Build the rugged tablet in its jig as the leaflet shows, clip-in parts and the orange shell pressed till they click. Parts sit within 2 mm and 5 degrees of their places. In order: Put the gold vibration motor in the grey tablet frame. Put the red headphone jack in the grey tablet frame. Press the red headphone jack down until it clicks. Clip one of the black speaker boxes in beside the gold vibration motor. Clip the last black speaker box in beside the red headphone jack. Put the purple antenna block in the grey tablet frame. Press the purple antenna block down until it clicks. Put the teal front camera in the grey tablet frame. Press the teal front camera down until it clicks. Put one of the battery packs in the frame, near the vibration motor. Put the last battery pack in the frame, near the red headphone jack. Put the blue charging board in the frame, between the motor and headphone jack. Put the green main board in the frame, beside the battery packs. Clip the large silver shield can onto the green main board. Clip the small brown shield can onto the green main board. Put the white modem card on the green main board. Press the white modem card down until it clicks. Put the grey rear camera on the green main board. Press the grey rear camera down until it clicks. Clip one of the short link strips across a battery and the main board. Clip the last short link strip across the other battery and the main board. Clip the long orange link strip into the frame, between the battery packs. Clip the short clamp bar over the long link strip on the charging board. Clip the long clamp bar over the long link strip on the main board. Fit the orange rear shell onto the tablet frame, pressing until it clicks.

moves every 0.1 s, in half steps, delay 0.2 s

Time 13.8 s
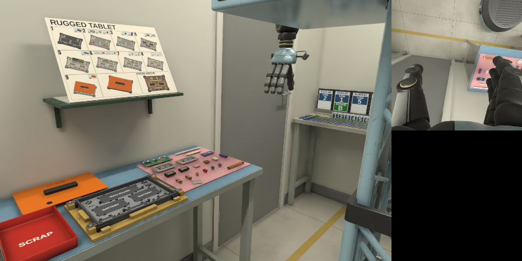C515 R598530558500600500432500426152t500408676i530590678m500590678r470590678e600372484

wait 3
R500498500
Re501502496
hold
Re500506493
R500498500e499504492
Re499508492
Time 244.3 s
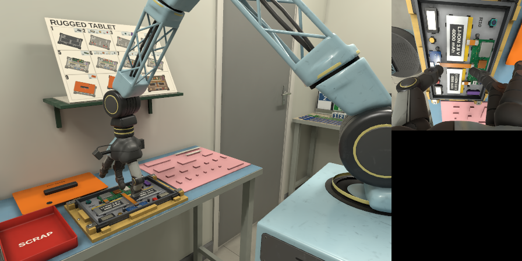C515 R443600445499600501432499574060t500456676i530625657m500540678r470620660e509444405

R518476540500490500500t500490500m500511500r500503498
R525482557500484500500r500502499
R534488576500478500500
R542490586498474499500
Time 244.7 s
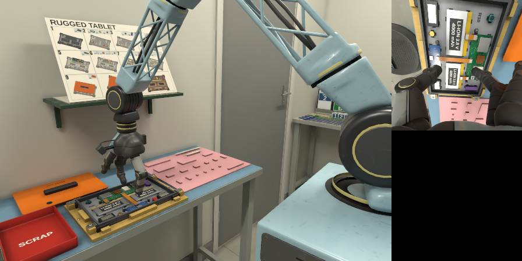C515 R445596449499600501429499571072t500451676i530625657m500547678r470624658e512442407

R547496592498468499500
R549500594500464500500
R556500591500462500500
R558500588500460500500
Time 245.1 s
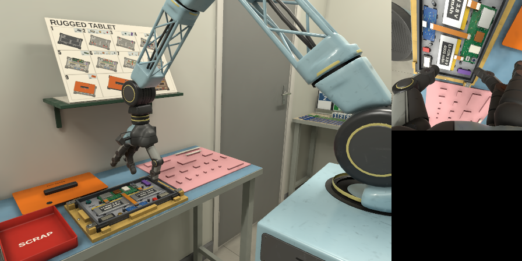C515 R454594467500600500417499556081t500447676i530625657m500551678r470625657e519443418

R563500584500458500500
R566500579500456500500
R570498577502456501500
R573500577502456501500
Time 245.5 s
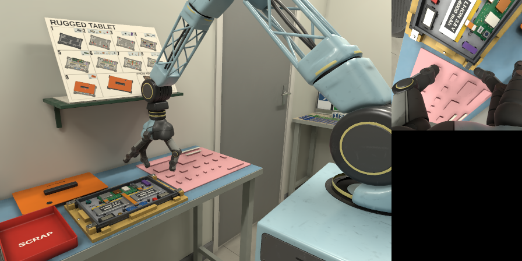C515 R466594485500600500404500529081t500447676i530625657m500551678r470625657e528445430

R576502573500460500500
R577502572500462500500
R577500572500466500500
R577498572500468500500
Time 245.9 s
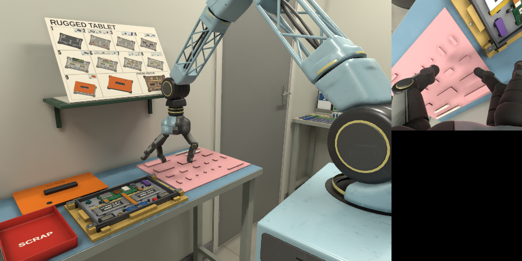C515 R481594501499600500400499497081t500447676i530625657m500551678r470625657e540446440

R574500575501470498500
R566502579501472498500
R543500587500474500500
R519500597500474500500
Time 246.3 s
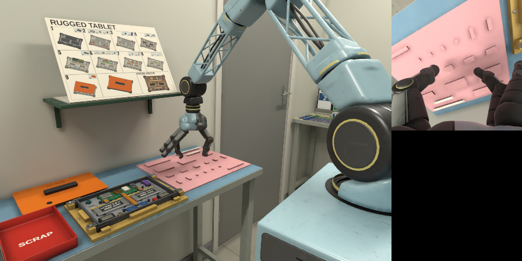C515 R497594517499600500404499473081t500447676i530625657m500551678r470625657e552449449

R496502603500472500500
R480504601502472501500
R475504600503474500500
R475504597503474500500
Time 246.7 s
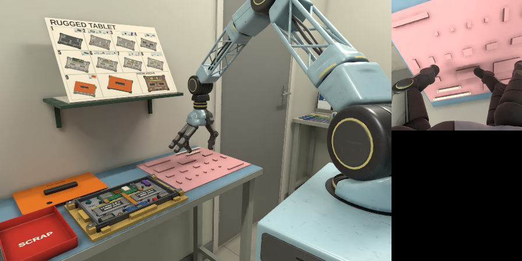C515 R501594539499600499413499451081t500447676i530624657m500551678r470625657e557462463

R476508589502478501500
R482514573502482501500
R486518551503488500500
R486520530503492500500
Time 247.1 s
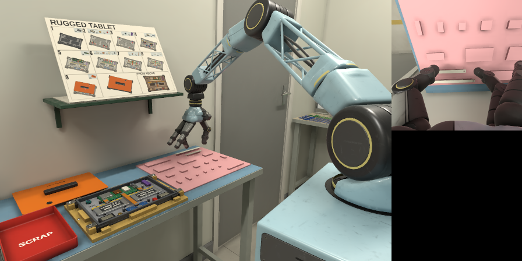C515 R497595557499600499422499438081t500447676i530624657m500551678r470625657e555474471

R491514513
R498504503502498501500
hold
hold
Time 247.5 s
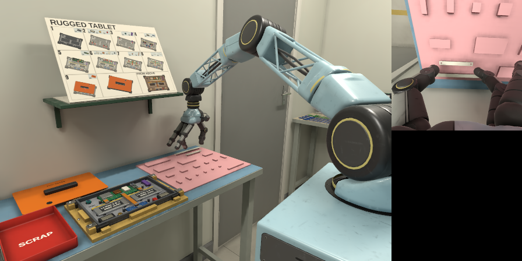C515 R495599564499600500426499433081t500447676i530624657m500551678r470625657e552484475

hold
hold
R498510499
R497522500
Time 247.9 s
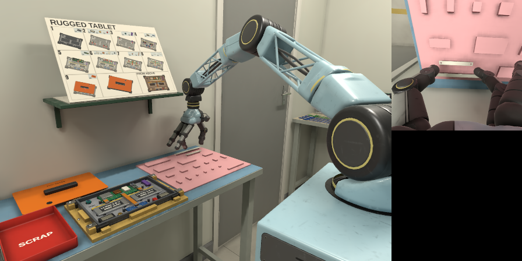C515 R495599564499600500426499432081t500447676i530624657m500551678r470625657e552483475

R497532500500500497500
R497532500
R498528499
R500522500
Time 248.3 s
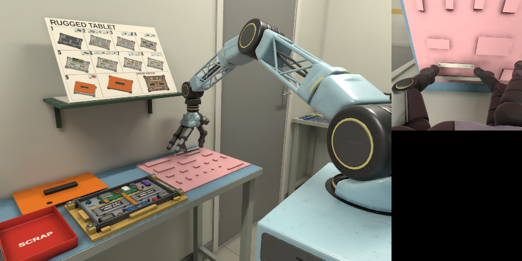C515 R494604564500600500426500432081t500447676i530624657m500551678r470625657e551486476

hold
hold
hold
R501504498t500499501
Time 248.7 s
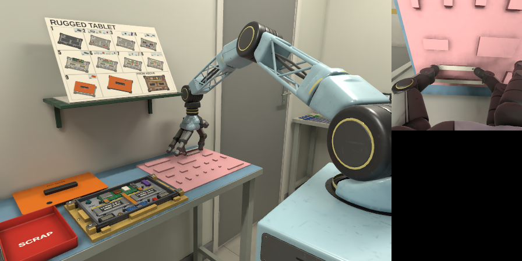C515 R494607564500600500426500433081t500447675i530624657m500551678r470625657e550488476

Rm500501501
Rt500502501m500500501
Rt500506500
Rt500509500
Rt500501500m500499500
Rt500502500i500498502m500494500r500498501
Rt500503499i500493506m500491499r500495504
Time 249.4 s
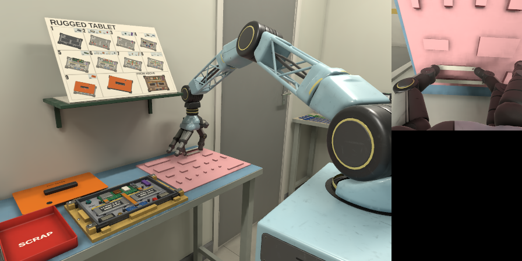C515 R494607564501600501426501433080t500449676i530624657m500553678r470625657e550488476

Rt500504499i500493506m500491499r500493506
Rt500506499i500492506m500491499r500492506
Rt500507500i500492506m500489499r500492506
Rt500508500i500492506m500488499r500492506
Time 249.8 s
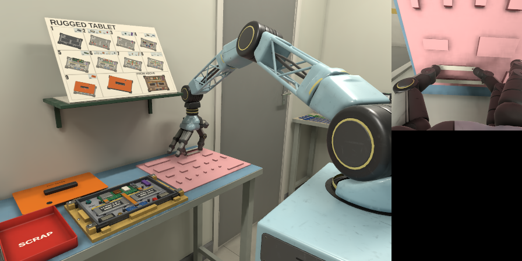C515 R494607564500600500426501433076t500450675i530618663m500549678r470618662e550488476

R502504501t500508500i500492505m500487499r500492505
R502504501i500492505r500492505
R500500500i500492505r500492505
R503486500i500492505r500492505
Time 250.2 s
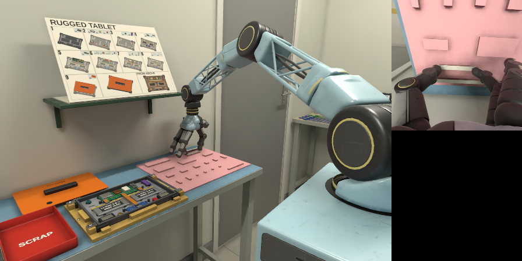C515 R494606564500600500426500432071t500452676i530609669m500546677r470609669e550488476

R505468496i500493504r500492505
R509450477
R511446454
R518454427
